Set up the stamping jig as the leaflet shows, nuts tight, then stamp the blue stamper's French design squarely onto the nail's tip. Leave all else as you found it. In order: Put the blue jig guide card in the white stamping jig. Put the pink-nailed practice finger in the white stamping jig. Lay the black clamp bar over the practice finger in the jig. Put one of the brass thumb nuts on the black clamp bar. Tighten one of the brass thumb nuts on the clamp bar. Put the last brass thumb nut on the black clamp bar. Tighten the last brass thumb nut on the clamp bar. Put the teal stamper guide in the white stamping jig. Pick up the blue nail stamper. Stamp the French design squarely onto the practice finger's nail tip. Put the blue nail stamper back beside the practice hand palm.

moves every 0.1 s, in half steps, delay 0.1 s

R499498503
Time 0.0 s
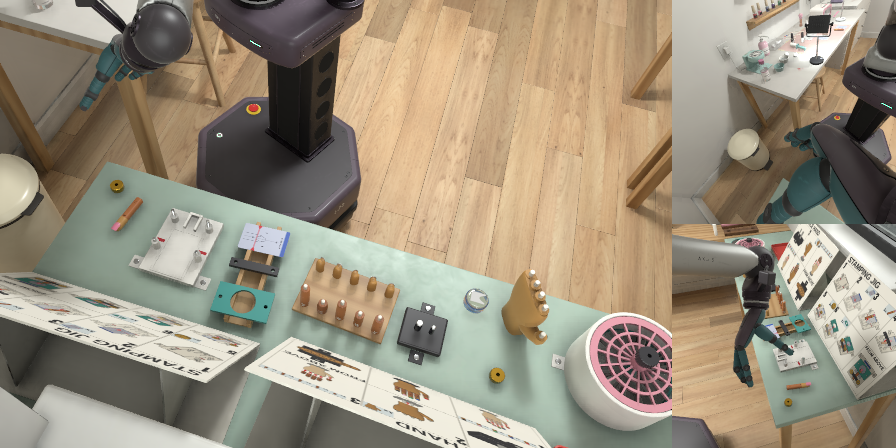C557 R413675429435573480498525597096t515488623i521606624m504606625r487607622l472604602e454600494

Rm500498500
Ri498500500m500481499r500489501l500498501
Ri496500500m500456485r500458494l502476507
Ri495500500m502444462r502436467l506446496
Rm502457456r503448447l507438468
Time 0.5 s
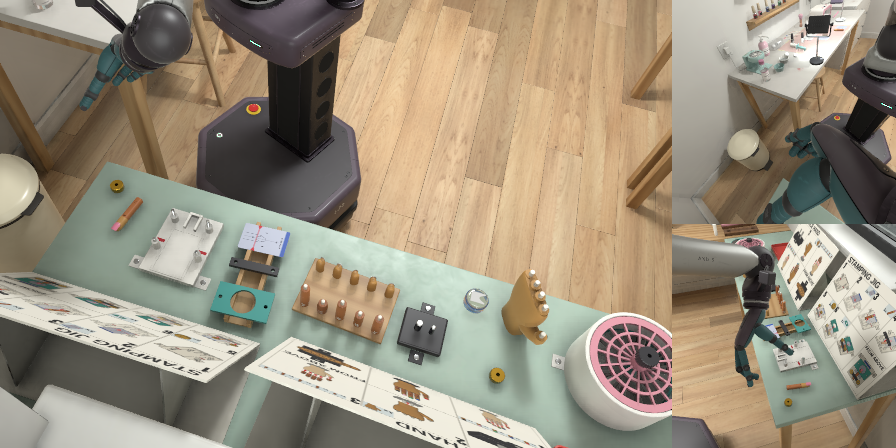C557 R413675429435573480498525597087t515488623i518605624m504574618r487579621l473591608e454600494

Ri498500500m502481468r502475456l504461454
Rl502488462
Rm500499494
Rm500500495r500501495l501500494
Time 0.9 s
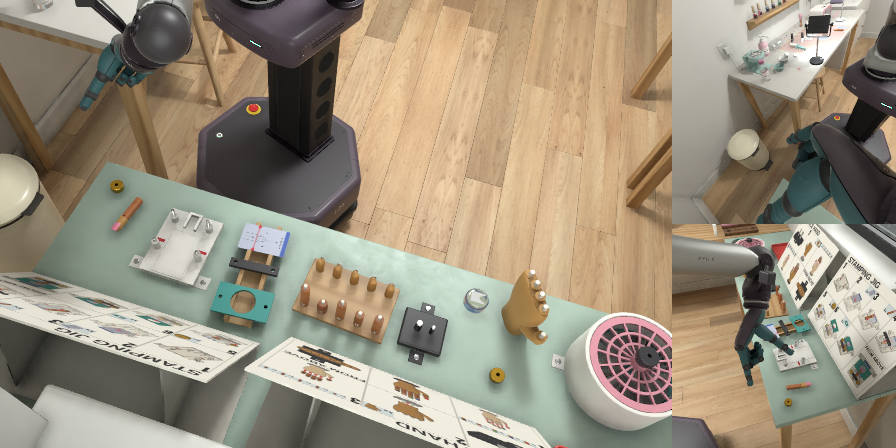C557 R413675429435573480498525597072t515488623i516605624m506544579r490539571l478539563e454600494

R499496503l500500498
R499488503e500488500
R499474503e500474500
R499458503e499458498
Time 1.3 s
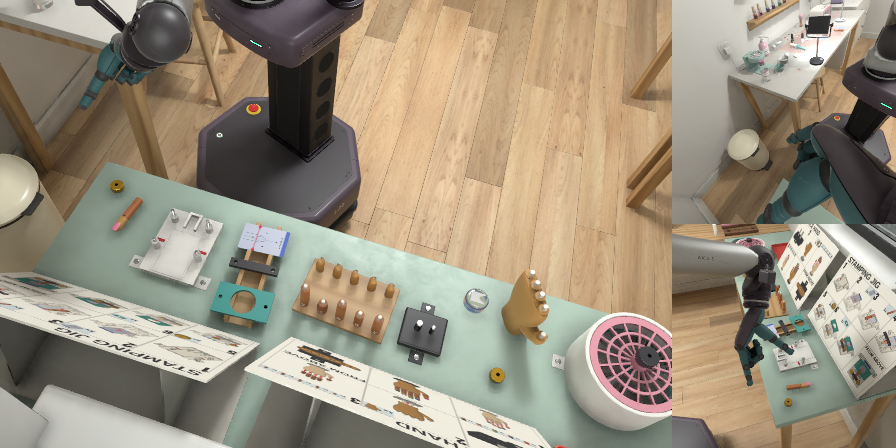C557 R413674429435573480498525597072t515488623i516605624m506544574r490540567l478539560e454600494

R499446503e500448500
R499434503e501444502
R499432503e501444502
R502436503e501444502
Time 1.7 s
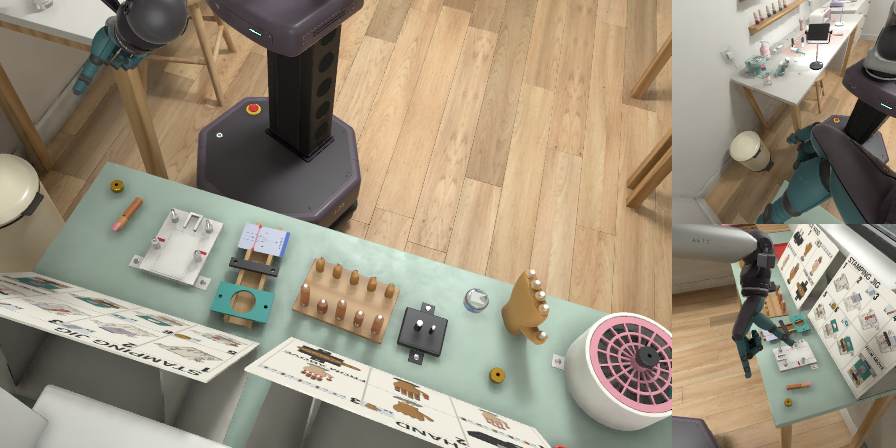C557 R413665429435573480498525597072t515488623i516605624m506544574r490540567l478539560e454592494

R501442502e500446500
R499444503e500446500
R499444503e500446500
R499446503e499446498
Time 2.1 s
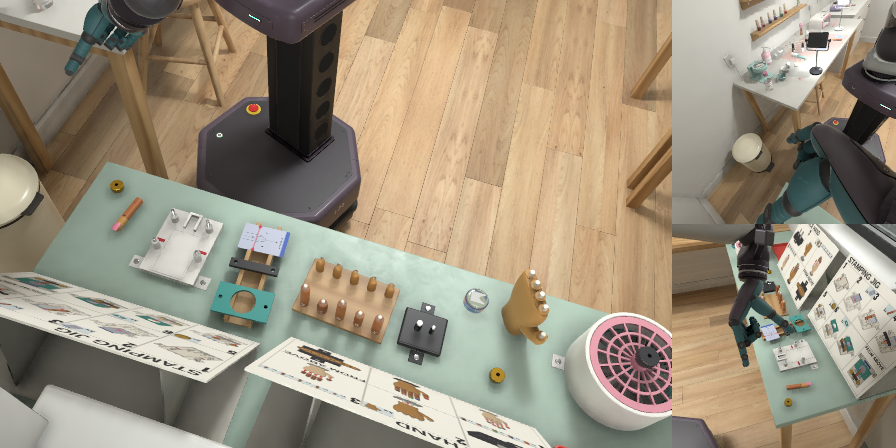C557 R413655429435573480498525597072t515488623i516605624m506544574r490540567l478539560e454583494

R499446503e499446498
R499446503e499446498
R499442503e500446500
R501444504e500446500
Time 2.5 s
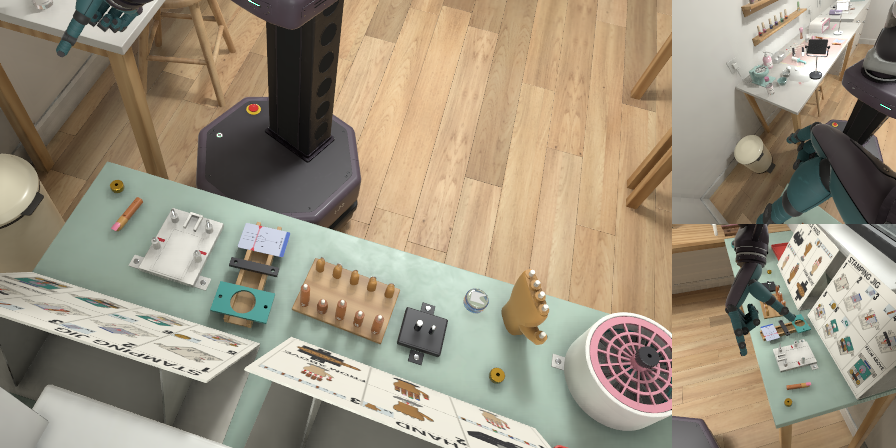C557 R413647429435573480498525597072t515488623i516605624m506544574r490540567l478539560e454574494

R501446504e500446500
R501446504e499446498
R499444503e499446498
R499448503e499446498
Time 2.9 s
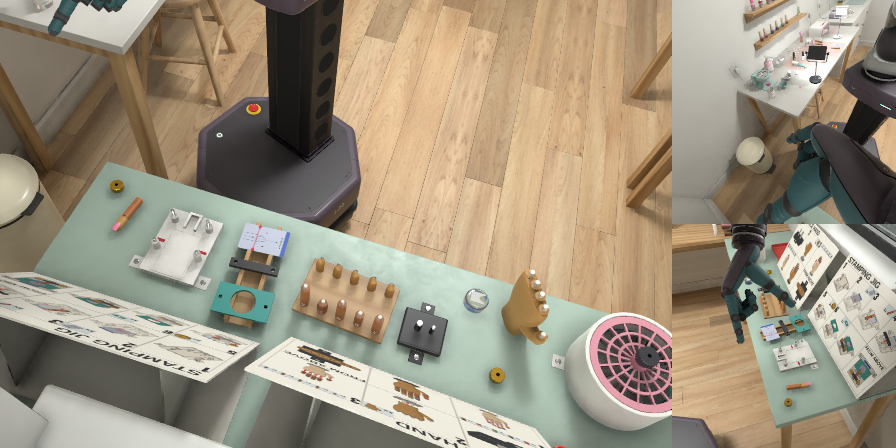C557 R413638429435573480498525597072t515488623i516605624m506544574r490540567l478539560e454565494

R499458503e498450494
R499472503e499464496
hold
hold
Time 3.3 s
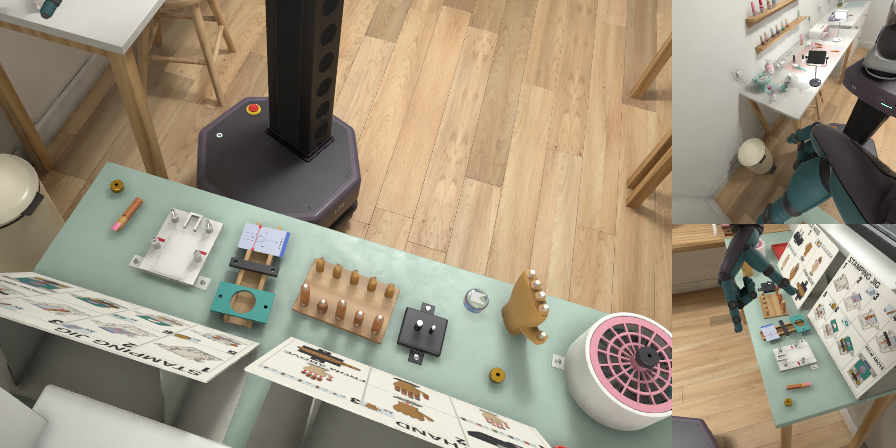C557 R413631429435573480498525597072t515488623i516605624m506544574r490540567l478539560e454557494

hold
hold
R512508497499500498500
R528520488497500495500
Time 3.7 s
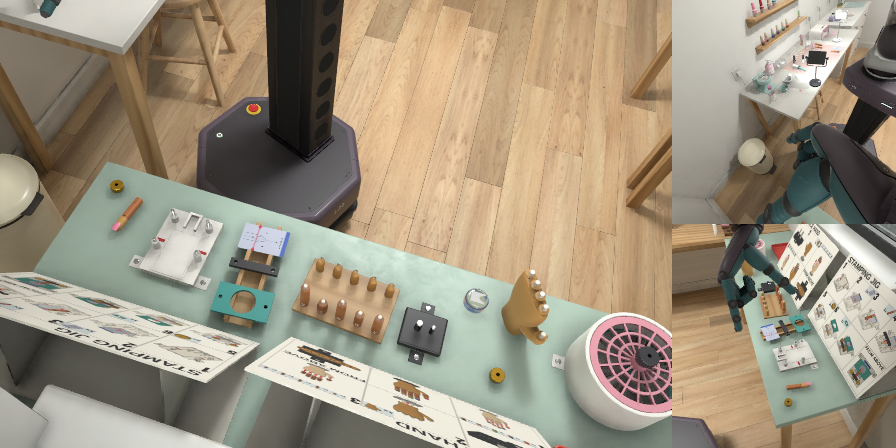C557 R413631429435573480498525597072t515488623i516605624m506544574r490540567l478539560e454556494

R546536479488498486500
R559546472483496478500t500501500i500499500
R564552469477498470500
R564554469475500464500
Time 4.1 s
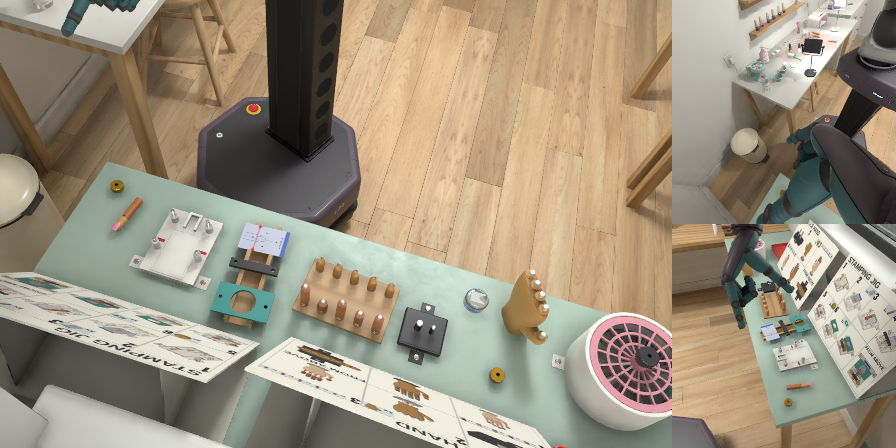C557 R421637425442577474499531595071t515488623i516604624m506544574r490540567l478539560e454557492

R562554470473504460500
R560552471472506459500
R556550472473510460500
R554548473473512460500
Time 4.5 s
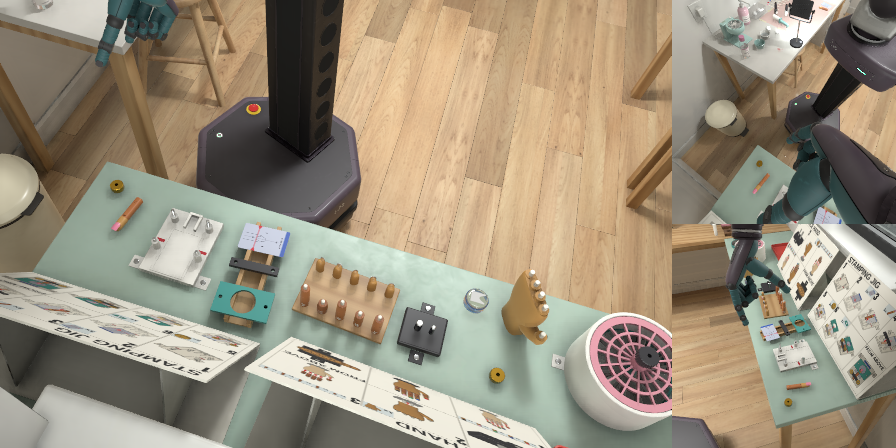C557 R432647419458583463510544589071t515489623i516604624m506544574r490540567l478539560e452557492

R551548475475516459500
R551548475476518461500
R548546477476520461500
R548546477477522462500
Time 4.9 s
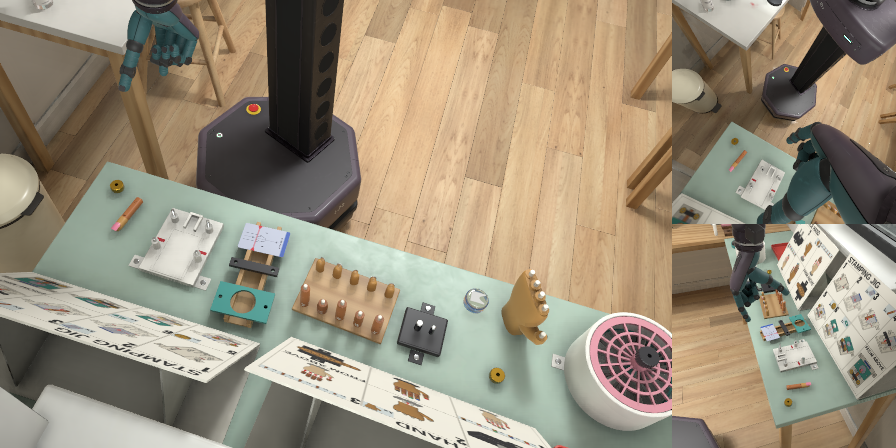C557 R441655414473585454528552580071t515489623i516604624m506544574r490540567l478539560e448558492

R546546479480524463500
R546546479480526463500
R546546479481528465500
R543546478481530465500
